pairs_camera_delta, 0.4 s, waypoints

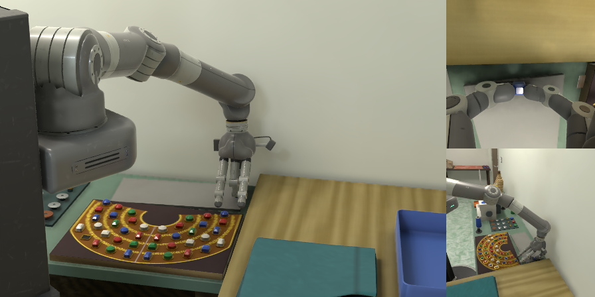R 43 124 2028, 3 98 22, -21 22 -95, 10, tips 0 -20 158, 30 123 158, 0 14 161, -30 122 159. Base. Camera 892, 2 -93 -37

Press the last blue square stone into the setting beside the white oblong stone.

position x=+0 y=+0 z=+0 grip=-1 thumb thumb_x=+0 thumb_y=+0 thumb_z=-1 index index_x=+0 index_y=-2 index_z=+2 middle middle_x=+0 middle_y=-2 middle_z=-1 ring ring_x=+0 ring_y=-3 ring_z=+2 | base forward=+0 left=+0 turn_left=+0.0
